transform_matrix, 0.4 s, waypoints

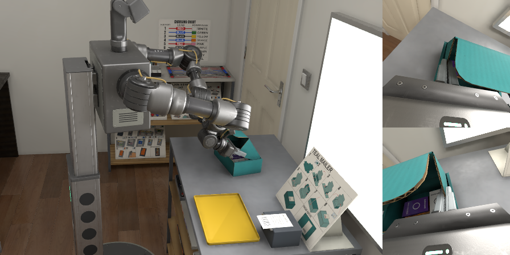R 592 -96 909, 87 -2 -48, -5 -100 -4, 2. L 578 100 933, 77 3 -64, 7 -100 4, 2. Base. Camera -245 -1581 1821, 33 84 -43, 94 -34 5
right matrix: 0.483 -0.046 0.875 0.592 -0.057 -0.998 -0.021 -0.096 0.874 -0.040 -0.484 0.909; gripper: 0.002
left matrix: 0.640 0.072 0.765 0.578 0.078 -0.997 0.029 0.100 0.765 0.041 -0.643 0.933; gripper: 0.002
base: 0.000 0.000 0.000

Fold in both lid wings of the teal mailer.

right matrix: 0.485 -0.044 0.873 0.593 -0.057 -0.998 -0.019 -0.096 0.873 -0.040 -0.487 0.909; gripper: 0.000
left matrix: 0.644 0.047 0.764 0.576 0.046 -0.999 0.022 0.103 0.764 0.021 -0.645 0.935; gripper: 0.014
